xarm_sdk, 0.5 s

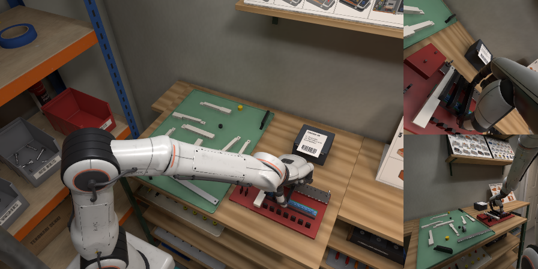R 515 -372 933, 4 -24 -97, 100 -6 6, 55, tips 21 15 176, 21 117 178, 9 64 89, -14 60 80, -31 60 72. Base. Camera -86 -450 1801, 58 38 -71, 47 -88 -9
arm.set_servo_cartesian([515.3, -372.1, 932.8, 176.6, 13.8, 85.7])
arm.set_gripper_position(340)
arm.move_thumb(21.0, 14.6, 176.4)
arm.move_index(21.2, 117.0, 178.1)
arm.move_middle(8.8, 63.9, 89.3)
arm.move_ring(-14.0, 60.3, 79.7)
arm.move_little(-31.2, 59.6, 72.0)
base.move(0.0, 0.0, 0.0)

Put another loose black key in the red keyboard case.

arm.set_servo_cartesian([515.4, -371.7, 934.2, 176.6, 13.9, 85.7])
arm.set_gripper_position(351)
arm.move_thumb(20.9, 12.8, 176.5)
arm.move_index(21.1, 119.0, 178.2)
arm.move_middle(8.8, 64.0, 89.4)
arm.move_ring(-14.2, 60.5, 79.6)
arm.move_little(-30.7, 59.7, 71.9)
base.move(-0.1, -0.1, 0.0)
